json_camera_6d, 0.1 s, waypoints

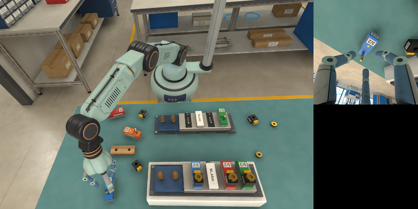R -185 284 666, 13 86 50, 98 -17 4, 55, tips 0 -35 147, 31 18 147, -31 18 147. Base. Camera 758, -8 -65 -76
{"arm": {"position": [-0.185, 0.284, 0.666], "rotation": [-0.117, -0.487, 0.865, 0.985, -0.171, 0.036], "gripper": 0.055, "thumb": [0.000, -0.035, 0.147], "index": [0.031, 0.018, 0.147], "middle": [-0.031, 0.018, 0.147]}, "base": [0.000, 0.000, 0.000]}

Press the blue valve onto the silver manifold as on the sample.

{"arm": {"position": [-0.181, 0.298, 0.684], "rotation": [-0.109, -0.490, 0.865, 0.986, -0.163, 0.032], "gripper": 0.055, "thumb": [0.000, -0.035, 0.147], "index": [0.031, 0.018, 0.147], "middle": [-0.030, 0.018, 0.147]}, "base": [0.000, 0.000, 0.000]}
